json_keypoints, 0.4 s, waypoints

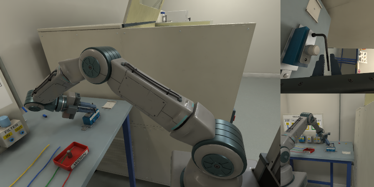R 544 -229 88, -68 -56 -47, -42 -23 88, 13. Base. Camera 184 312 453, 20 -87 -44, -98 -20 -5
{"arm": {"points": [626.1, -161.5, 144.3, 551.1, -224.9, 73.4, 537.1, -232.4, 102.7]}, "base": [0.0, 0.0, 0.000]}

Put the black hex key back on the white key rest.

{"arm": {"points": [626.0, -161.3, 144.5, 548.1, -225.6, 79.0, 539.6, -230.4, 96.9]}}
